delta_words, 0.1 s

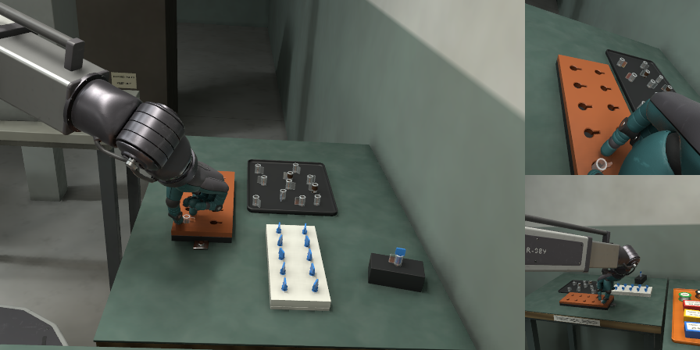R -93 458 717, -12 99 12, 61 -2 79, 0, tips 21 31 122, 21 64 123, 6 29 74, -8 26 66, -19 29 67. Base. Camera 495, 3 46 89, 100 -7 0

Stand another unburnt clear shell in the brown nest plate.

R right 2 up 11 away 3 tipaway 0 close 1i499500501m500500500r499500502l502500498 B500500500
